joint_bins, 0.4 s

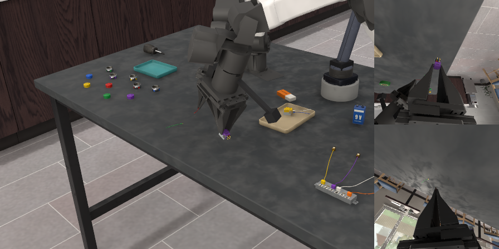R joints 41 15 107 32 111 -13, 398 -100 52, 53 -1 -85, -64 65 -41, 1. L joints 26 28 78 58 72 -57, 451 94 84, 11 -39 -92, 99 10 8, 16. Camera 963 876 597, -42 -78 -47, -86 50 -7

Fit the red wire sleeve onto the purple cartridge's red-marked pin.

142 130 138 98 146 82 0 126 135 118 130 122 134 46
